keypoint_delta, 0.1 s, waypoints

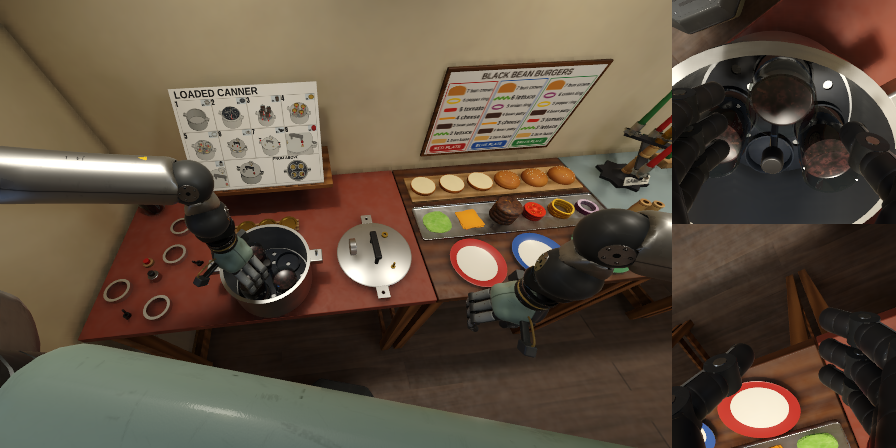R 340 583 174, 0 100 1, -98 -1 22, 45, tips 0 -30 145, 23 32 147, 0 32 147, -23 33 147. L -241 616 302, 0 100 0, -85 0 53, 80, tips 0 50 145, 23 -48 147, 0 -48 147, -23 -48 147. Base. Camera 1592, 0 80 60, 100 0 0

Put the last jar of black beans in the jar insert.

R500500501495500500504500498t500500500i500500500m500500499r500501500 L487484494480499456519500542t500501500i500499500m500499500r500499500 B501500500
